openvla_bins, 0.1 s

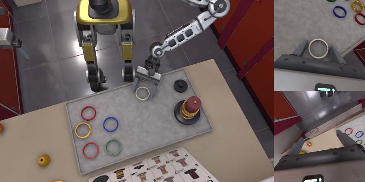R -459 -130 754, -1 39 92, 100 -3 2, 110. L 27 7 969, -29 87 39, -92 -37 15, 76. Base. Camera 1738, 1 -39 -92

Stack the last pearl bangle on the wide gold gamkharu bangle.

128 128 128 128 128 128 255 128 128 128 128 128 128 176 128 128 128
